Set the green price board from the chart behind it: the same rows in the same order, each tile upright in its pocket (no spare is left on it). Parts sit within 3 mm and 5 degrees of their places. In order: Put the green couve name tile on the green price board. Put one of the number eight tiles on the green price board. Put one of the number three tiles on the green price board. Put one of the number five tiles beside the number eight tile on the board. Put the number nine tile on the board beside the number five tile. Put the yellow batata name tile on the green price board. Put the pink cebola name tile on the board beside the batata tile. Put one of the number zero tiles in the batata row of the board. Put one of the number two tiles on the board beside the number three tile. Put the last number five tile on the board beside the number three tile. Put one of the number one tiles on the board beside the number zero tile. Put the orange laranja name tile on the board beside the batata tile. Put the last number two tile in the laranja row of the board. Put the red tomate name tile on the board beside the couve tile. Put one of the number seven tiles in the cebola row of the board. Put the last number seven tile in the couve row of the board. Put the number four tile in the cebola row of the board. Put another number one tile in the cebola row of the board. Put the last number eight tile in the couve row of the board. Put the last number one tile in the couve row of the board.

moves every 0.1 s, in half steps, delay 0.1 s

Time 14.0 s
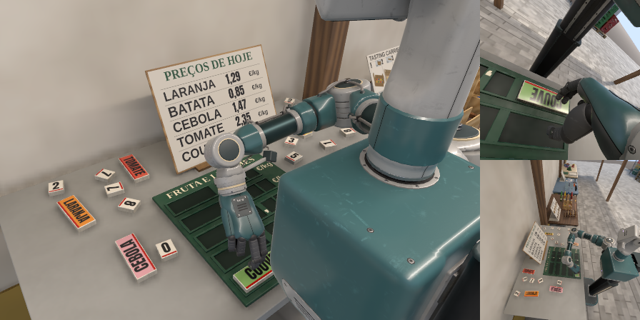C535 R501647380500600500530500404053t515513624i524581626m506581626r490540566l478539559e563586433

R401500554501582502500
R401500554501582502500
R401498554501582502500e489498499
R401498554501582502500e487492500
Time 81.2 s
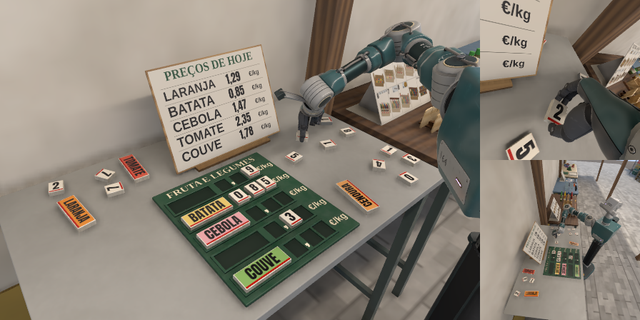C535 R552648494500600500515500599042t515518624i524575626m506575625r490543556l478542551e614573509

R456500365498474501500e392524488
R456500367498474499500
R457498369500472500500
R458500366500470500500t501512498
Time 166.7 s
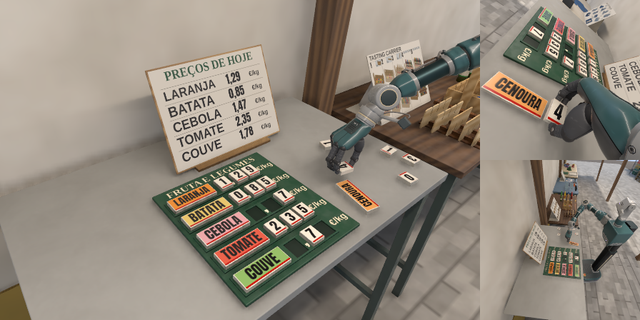C535 R575648455501600500408501462041t514519624i524575625m507575625r490542556l478541551e665557475

R458498473501530502500e441464499
R457500469498530501500e452490502
R450500465498536501500e467534508
R442500461500542500500e474568512
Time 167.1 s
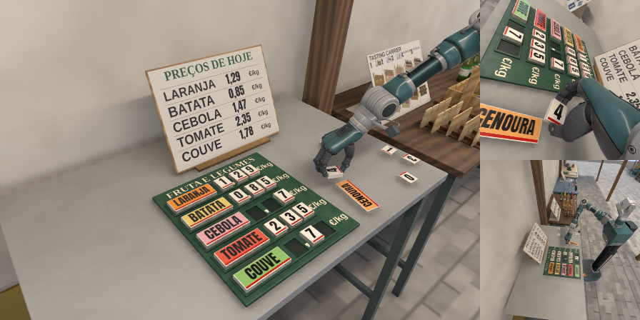C535 R566648449501600499401501483041t514519624i524575625m507575625r490542556l478541551e655555475

R439498464501544502500e469580509
R430498460501550502500e442576503
R409498448501564502500
R391500434501578502500
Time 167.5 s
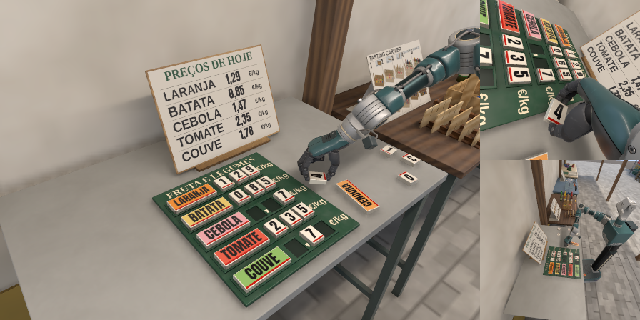C535 R551648441501600499402501520041t514519624i524575625m507575625r490542556l478541551e642570476

R383500430501582502500e331542452
R393502436501576502500e339532435
R411504445502564499500e367528431
R435510457502550499500t502514498r500501500l500500499e400526436
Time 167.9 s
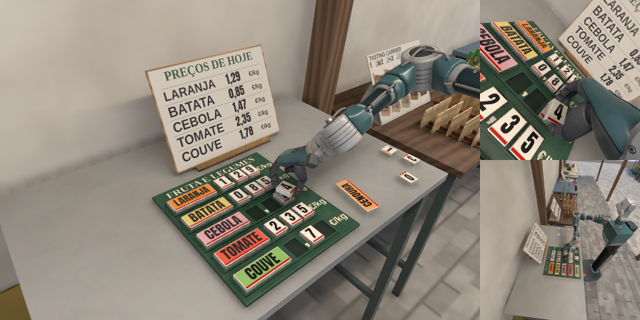C535 R529649429500600499425501567041t514519624i524575625m507575625r490542556l478541551e610578464

R456514471502534499500
R476514484500520500500
R489508493
hold
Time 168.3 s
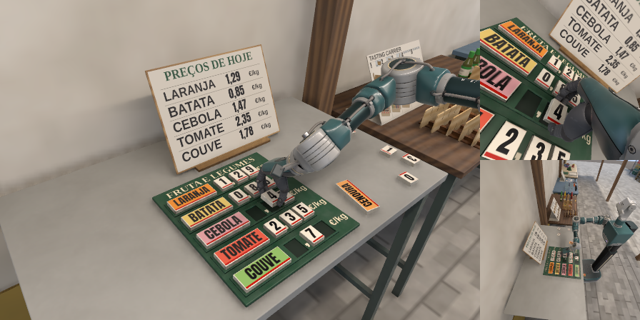C535 R523652425500600499438501578041t515518624i524575625m507575625r490543556l478541551e601582457

hold
R501500498
R501502498
R503506497
R503510497
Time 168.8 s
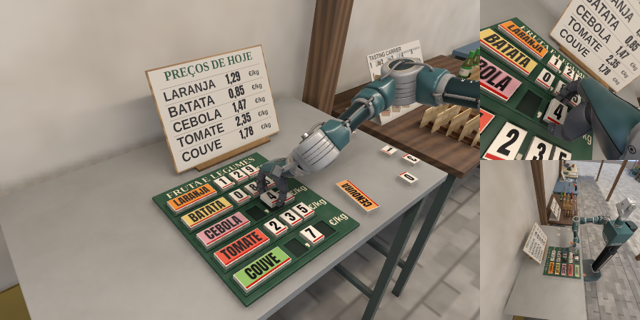C535 R523652425500600499438501578041t515518624i524575625m507575625r490543556l478541551e601582457

R501514498t501513498i500493499
R499514498t501508499i500496499m500496499
R499510498t500501500i500499500m500499500
R501506498t500499500i500501500m500501500
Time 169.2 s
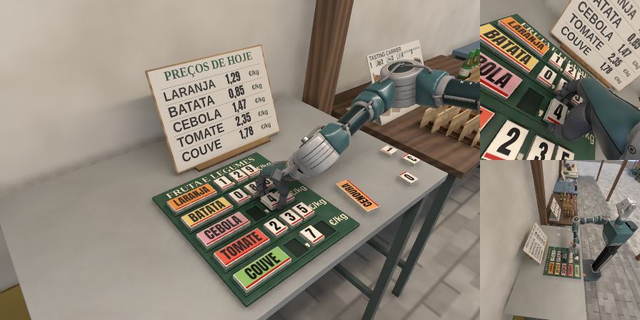C535 R523655425500600499438501578042t515518625i524575625m507575625r490543556l478541551e601584457

Rt500499500i500502500m500502500
Rt500499500i500502500m500502500
Rt500498500i500503500m500503500
Rt500495500i500504500m500504500r500499502l501499502
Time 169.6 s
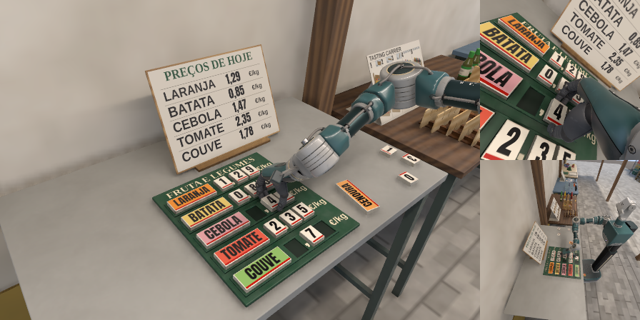C535 R523655425500600499438501578046t515516625i524577625m507577625r490543556l478541551e601584457

Rt500496500r500497504l500499503
Rt500498500r500498506l501498506
R499494496r500499504l500500504
R499480496l500500502
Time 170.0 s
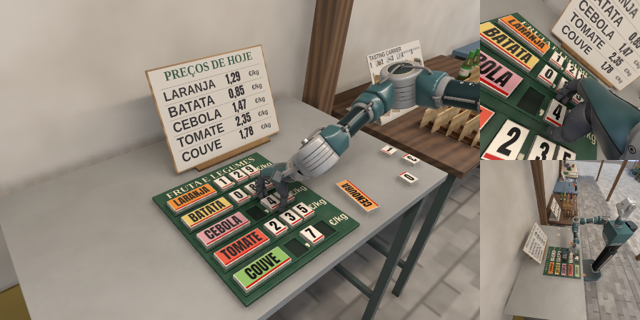C535 R523655425500600499438501578053t515512625i524581625m507581625r490540561l478540555e601584457

R502470499502498501500r500500502l500500502
R509470510502494501500
R520476525500488500500r500500502e534476530
R535484548500478500500r500500502l500500502e559474545
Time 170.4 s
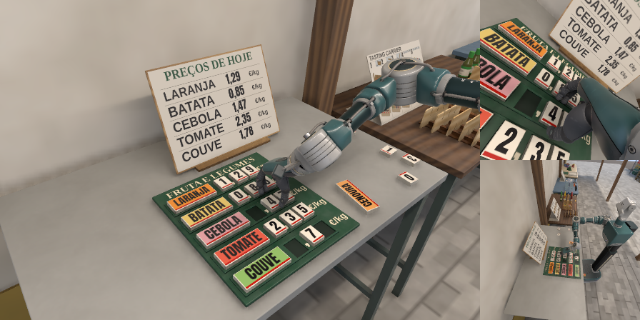C535 R524650427500600500435500576053t515513625i524581625m507581625r490541563l478540557e604580460

R550492569500468500500r500500502e588474557
R565496591500458500500r500500502l501500501e619478563
R574498607500452500500l501500501e641474560
R580498616500448500500e648470548
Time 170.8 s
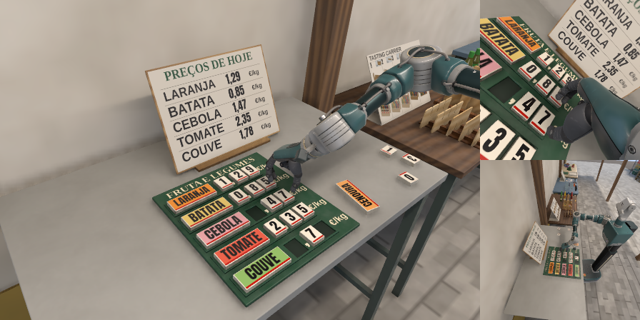C535 R535648443500600500419500558053t515513625i524581625m507581625r490541565l479540559e627575472

R582500613499446498500
R579498612501448498500
R573500606502450499500
R563498592501458502500
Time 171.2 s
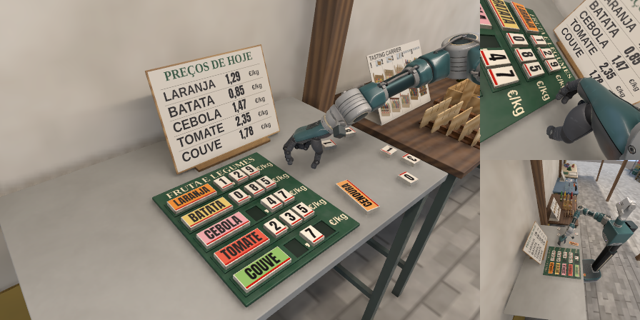C535 R552649466501600500403501525053t515513625i524581625m507581625r490541566l479539560e652569477

R553498578501464502500e549476496
R548498571502466499500e543502498
R549500573502466499500
R556504577499464498500
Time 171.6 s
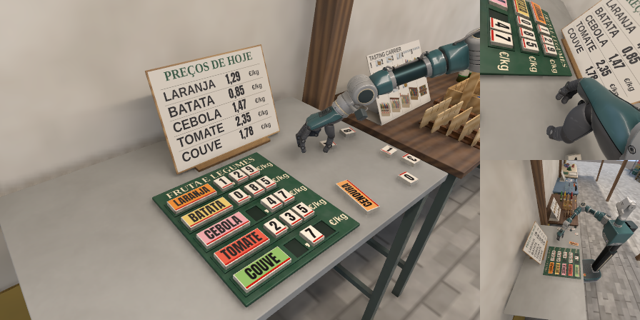C535 R562648484500600500400500499053t515513625i524581625m507581625r490541566l479539560e663569476

R559504578500462500500e530560495
R555508573500462500500
R548514563500468500500
R530514543500476500500
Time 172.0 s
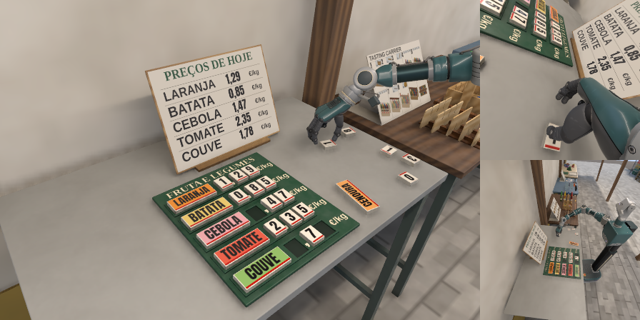C535 R574650500500600499403500474053t515513625i524581625m507581625r490541566l479539560e667578475

R518518524502486499500
R507512508502494499500
hold
hold
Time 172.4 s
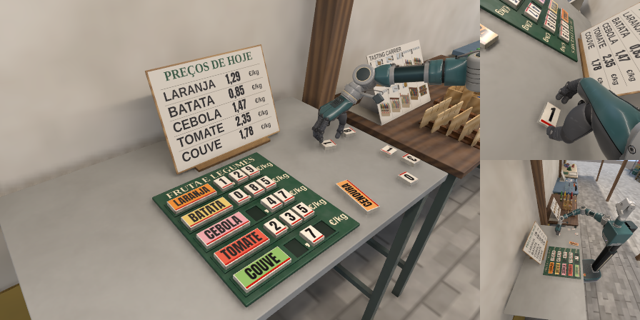C535 R577653505500600500406500465053t515513625i524581625m507581625r490541566l479539560e665580475

R503500497
R505502496500498500500
R505508496
R503512497
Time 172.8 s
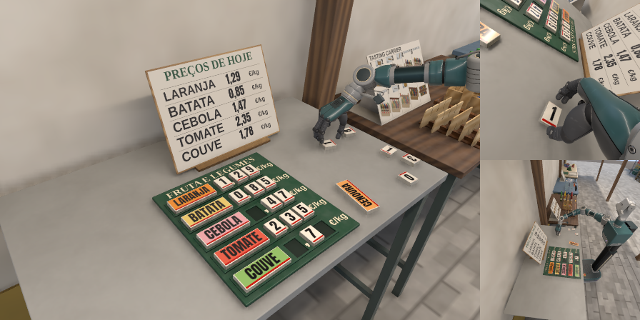C535 R578654505500600499406500465053t515513625i524581625m507581625r490541566l479539560e665581475

R501516498
R501518498t500503500i500497500m500497500
R501518496t500505500i500495500m500495500
R501512496
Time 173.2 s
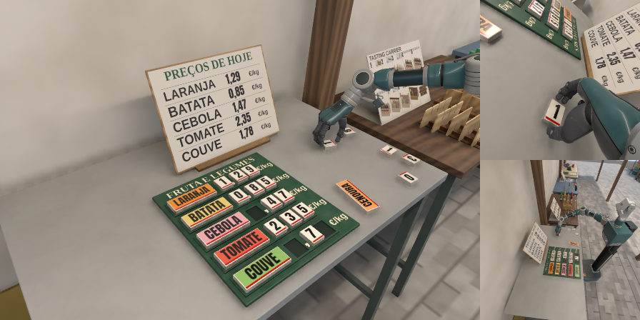C535 R578658505500600499406500465049t515515625i524578625m507579625r490541566l479539560e665583475

R499504496t500505500i500495500m500495500
R499500498t500501500i500499500m499500500
Rt500506499i499498500m499498500r500500499l500500499
Rt501512498i499496499m499496499r500500497l500500497
R501496496t501515497i499494499m500493498
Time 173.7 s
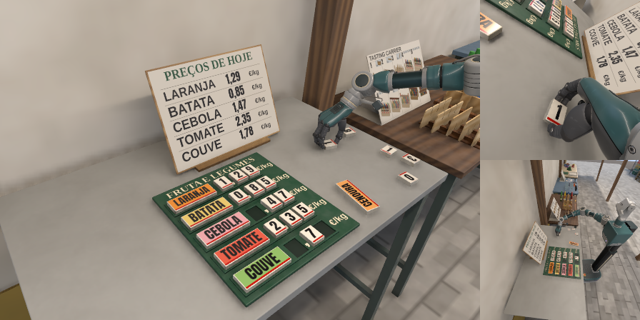C535 R578659505500600499406500465043t515518624i524576625m506576625r490541565l479540559e664583475

R501476496t501513498i499493499r500500497
R499456496t500514498i499491499m500492498r500500497l501501498
R494450487502504499500l501501498
R486460475500508500500r500500497l501501498
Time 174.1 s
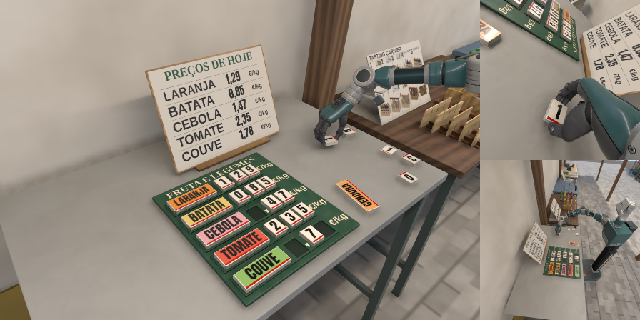C535 R578652504500600500406500465041t515518624i523575625m506575625r490541561l479540555e666580475

R470472455500516500500i500493499r500500497l500500498e506480500
R455484438500524500500e497478503
R438492418500532500500m500494499r500501497l500500498e488474503
R432496405500538500500t501513498i499494499l500500498
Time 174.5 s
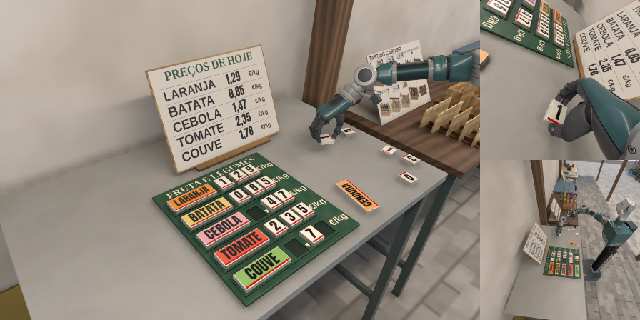C535 R569649493500600500402500481041t515518625i524574625m506575625r491541558l479540553e666576476

R429494402501538502500l500501498
R434498405499536502500t501512498r499501499
R435498407498536501500
R429500402500540500500r499501499
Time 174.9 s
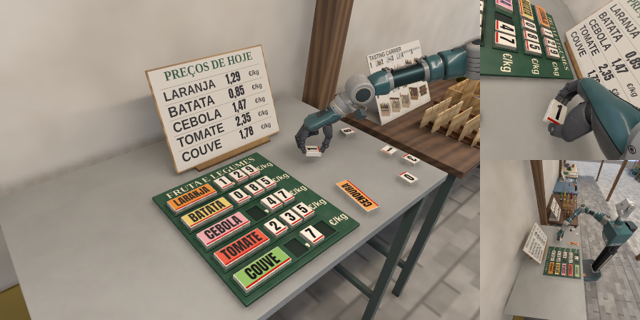C535 R555648474500600500400500507042t515518625i523575625m506575625r490542557l478541551e656571477

R422500394500544500500r500501499
R416498387501548502500
R413496384501548502500e387568477
R413498382501548502500e372564463
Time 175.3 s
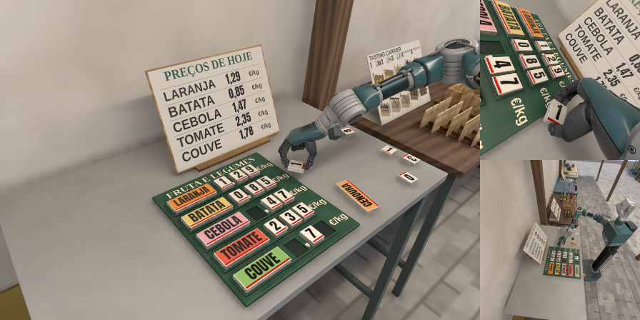C535 R538648452500600500407500538042t515518625i523575625m506575625r490543556l478541551e635578474

R416502385498548501500e361544447
R416500387500546500500e359526433
R421502390500544500500e365526419
R434504403501538502500e388524419
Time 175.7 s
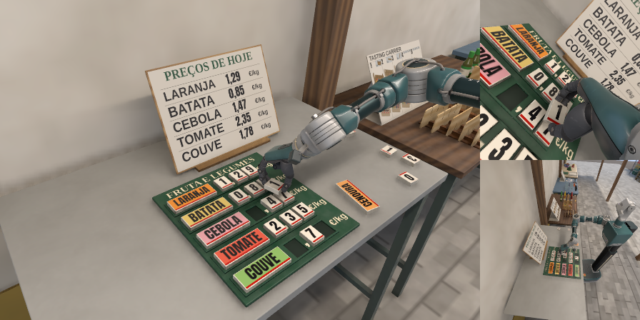C535 R521649429500600499425501566042t515518625i523575625m506575625r490543556l478541551e607585461

R447508422500532500500e413520426
R464512448500522500500
R478514467500512500500
R491510484
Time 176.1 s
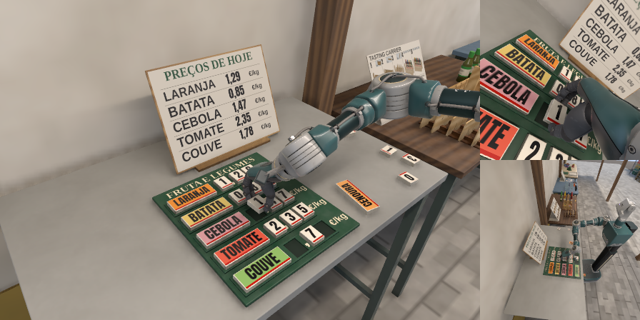C535 R513651417500600499437501577042t515518625i523575625m506575625r490543556l478541551e593589449

R498504494501502502500
hold
hold
hold
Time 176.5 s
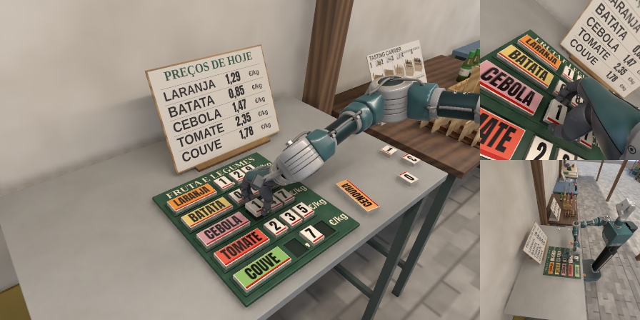C535 R512652417499600500438500578042t515518625i523575625m506575625r490543556l478541551e593590448

hold
R499502498
R499508498502502499500
R501514498
R501516498t501509499i500496500m500496499
R501512498t500503500i500499500m500499500
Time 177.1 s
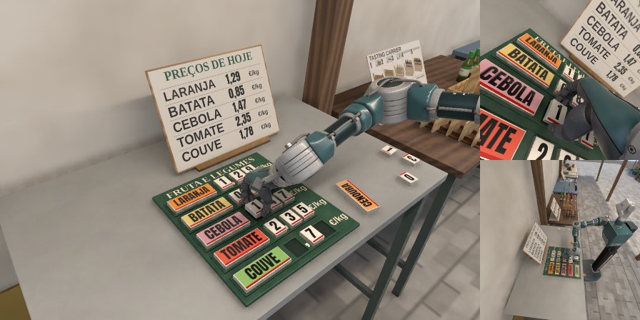C535 R512654417500600500438500579042t515518625i523575625m506575625r490543556l478541551e593591448

R501508498t500499500i500501500m500501500
Rt500499500i500501500m500501500
Rt500498500i500502500m500502500
Rt500498500i500502500m500502500
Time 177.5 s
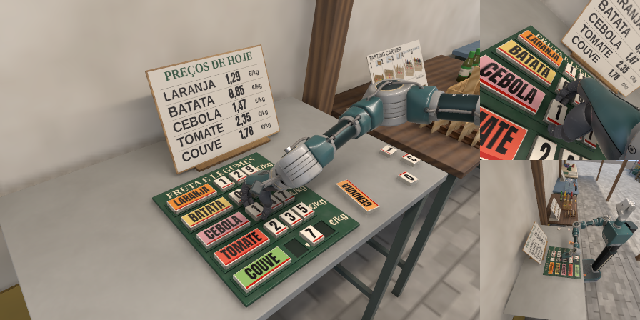C535 R512655417500600500438500579045t515516625i524576626m506576626r490543556l478541551e593592448

Rt500495500i500505500m500505500r500499501l500499501
Rt500496500i500504500m500504500r500497503l500499504
Rt500498500r500498506l500499503
R499496498r500499504l501499506
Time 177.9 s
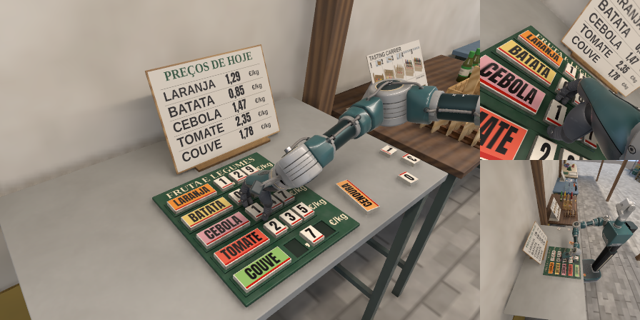C535 R512655417500600500438500579054t514512625i524581626m506581626r490541558l478540553e593592448

R499484498r500500503
R502472499r500500502l501499504
R509470508500496500500r500500502l500500502
R518476518499492498500r500500502
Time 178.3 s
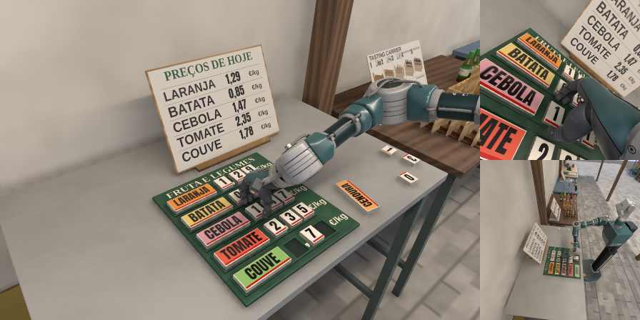C535 R512651417500600500438499578054t514512625i524581626m506581626r490540562l479539558e593590449

R534482538500486500500r500500502l500500501e543482546
R549488559500480500500r500500502e567478564
R568494582500472500500r500500502e596478578
R581500597500466500500e623480582
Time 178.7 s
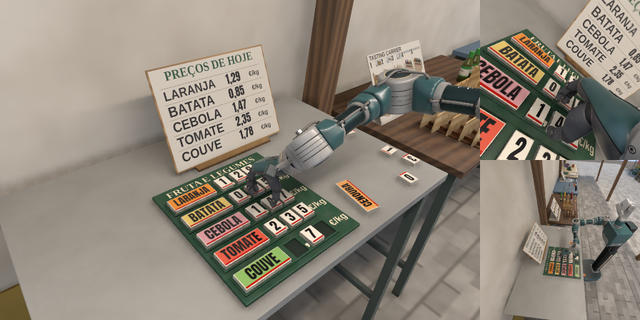C535 R520648426500600500429500571054t514512625i524581626m506581626r490540565l479539559e607586461

R588500607500464500500e639482575
R589498609500462500500e648478562
R591498609499462498500e650474547
R591500609499462498500e645472532
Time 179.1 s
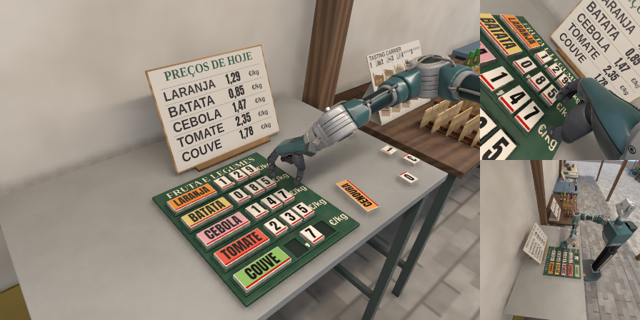C535 R538648449500600500413500550054t514512625i524581626m506581626r490540566l479539560e636581474

R589500611500462500500e632472517
R589500609500462500500e619470506
R585498604500462500500
R582498599502464499500
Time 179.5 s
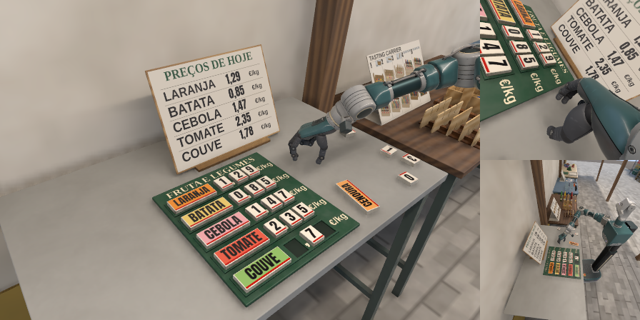C535 R557649472500600499403500525054t514512625i524581626m506581626r490540566l479539560e661575476

R577498596502466499500
R575498592502466499500
R577500592500466500500
R583500598500464500500
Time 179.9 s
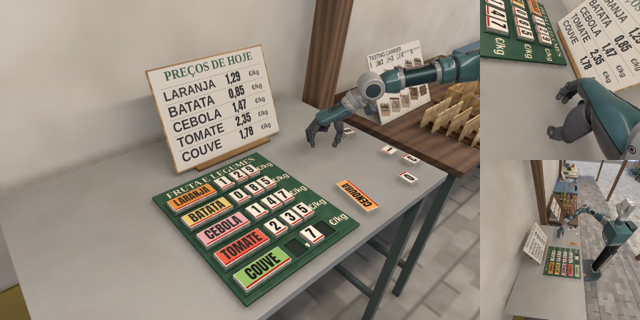C535 R573648492500600500400500501054t514512625i524581626m506581626r490540566l479539560e673576474

R587500603500462500500
R588502605502460499500
R581504597502462499500
R568508582501468498500
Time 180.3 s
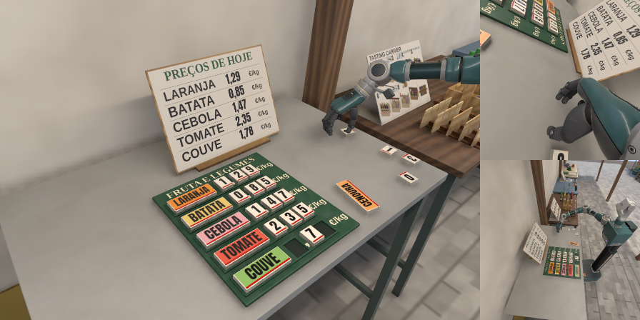C535 R591649514500600500403500475054t514512625i524581626m506581626r490540566l479539560e674580474

R552512562499476498500
R535518540500484500500
R520518519502492499500
R508510506
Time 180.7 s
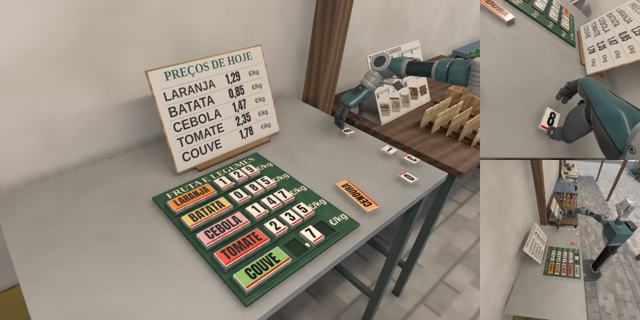C535 R600652526499600499408499460054t514512625i524581626m506581626r490540566l479539560e666584475

R502502499
hold
hold
R501504498500498500500
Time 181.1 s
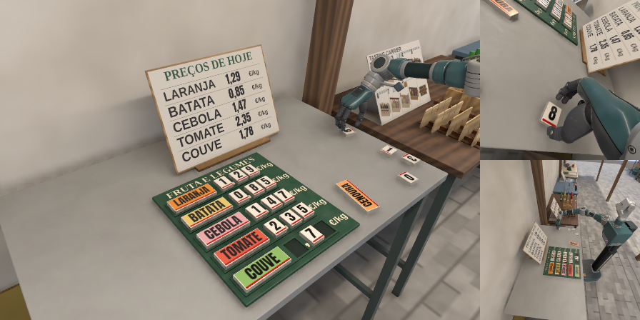C535 R601653527500600500408500460054t514512625i524581626m506581626r490540566l479539560e666584475

R501512498
R501520498
R499522496t501503500i500497500m500497500
R499518496t501505500i500495500m500495500
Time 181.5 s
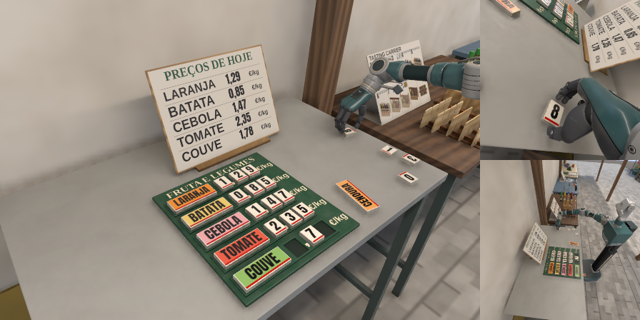C535 R601657527500600500409500459053t515513625i524581626m506581626r490540566l479539560e664586475

R499512496m500495500
R501504496t500505500i500495500m500495500
R501500496t500501500i500499500m500499500
Rt500506499i500497499m500497499r500500499l500500499
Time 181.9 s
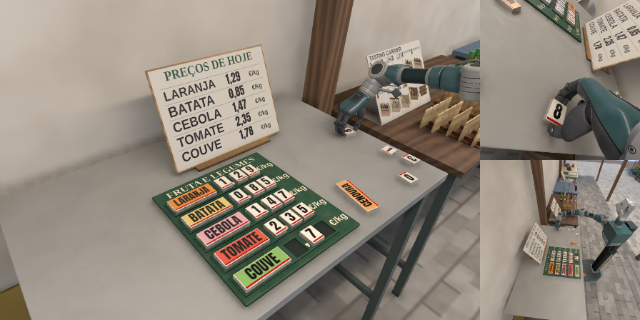C535 R601659527500600500409500459044t515517625i524576626m506576626r490540566l479539560e663587475

Rt501512498i500495499m500495498r500500497l500500497
R501494496t501515497i499493499m500493498l501500497
R501476496r500500497
R500454494t501514497i499492499m500492498r500500497l501501498
R496450487500504500500l501500498e519472501
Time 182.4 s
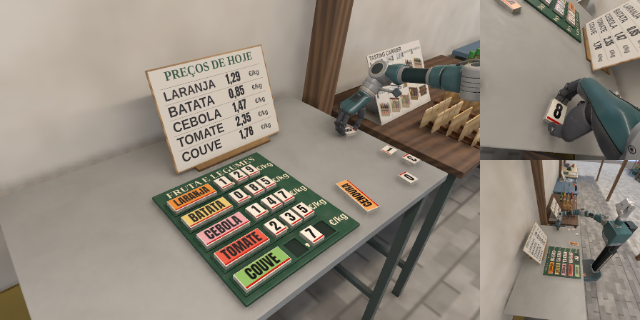C535 R601656527500600500409500459041t515519624i523575625m506575625r490540562l479539557e665585475

R492460473500508500500r500500497l500500498
R484474453500514500500r500500497l500500498
R475484430500520500500
R466490406500528500500r500501498l500501498
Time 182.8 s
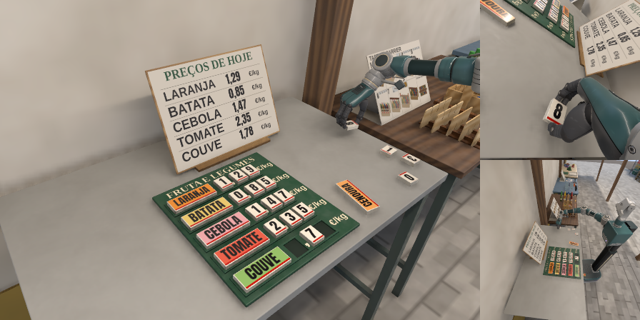C535 R599649521500600500406500466041t515519624i524575625m507575625r491540559l479540554e675580473

R458494387500534500500
R454496374500536500500
R451498371499538502500r499501499l500501499e529478491
R453498376499538502500e515482495
